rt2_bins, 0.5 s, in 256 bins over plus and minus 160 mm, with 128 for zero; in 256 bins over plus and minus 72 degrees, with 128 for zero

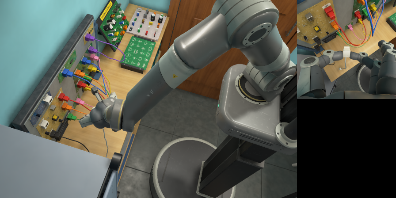R 591 228 1115, 52 -32 -79, -56 -83 -3, 13, tips 0 -20 157, 30 95 176, 0 17 160, -30 95 176. Base. Camera 342 651 1946, 8 -56 -83, -95 -31 11

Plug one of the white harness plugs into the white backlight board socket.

0 190 156 139 119 118 155 255 128 128 128 128 128 128 128 128 128 128 128 128 128 128 128
